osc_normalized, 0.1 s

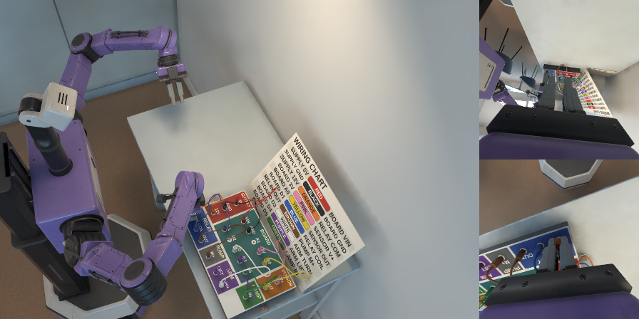R 394 -171 64, -1 0 -100, 3 100 0, 10. L 451 193 217, 0 -71 -71, 100 0 0, 18. Base. Camera 256 -811 1454, 22 49 -84, 95 -32 6

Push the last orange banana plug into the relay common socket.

[-0.007, 0.011, 0.017, 0.000, -0.010, 0.000, 0.99, 0.000, 0.000, 0.000, 0.000, 0.000, 0.000, 0.61, 0.000, 0.000, 0.000]
